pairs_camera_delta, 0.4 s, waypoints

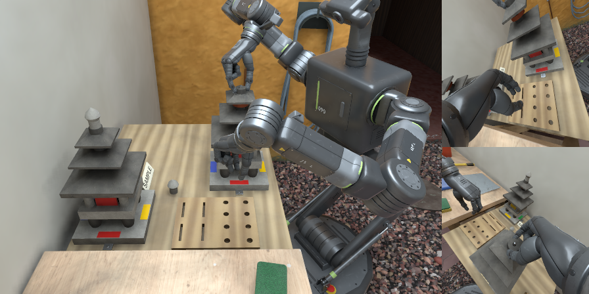R 55 -174 951, 12 95 29, -91 22 -34, 16, tips 16 24 124, 15 65 125, 6 45 62, -10 43 56, -22 41 51. L 41 59 806, 0 82 57, 46 50 -73, 20, tips 15 -29 125, 23 -64 125, 7 -64 125, -10 -40 66, -21 -39 59. Base. Camera 700, 0 -83 -56

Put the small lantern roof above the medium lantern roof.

R: position x=+0 y=+6 z=+4 grip=-15 thumb thumb_x=+0 thumb_y=+8 thumb_z=-2 index index_x=+1 index_y=-8 index_z=-2 middle middle_x=+0 middle_y=+0 middle_z=+0 ring ring_x=+0 ring_y=+0 ring_z=+0 little little_x=+0 little_y=+0 little_z=+0 | L: position x=+0 y=+0 z=+0 grip=+1 thumb thumb_x=+0 thumb_y=+0 thumb_z=-1 index index_x=+0 index_y=+0 index_z=+0 middle middle_x=+0 middle_y=+0 middle_z=+1 ring ring_x=+0 ring_y=+0 ring_z=+0 little little_x=+0 little_y=+0 little_z=-1 | base forward=+0 left=+0 turn_left=+0.0
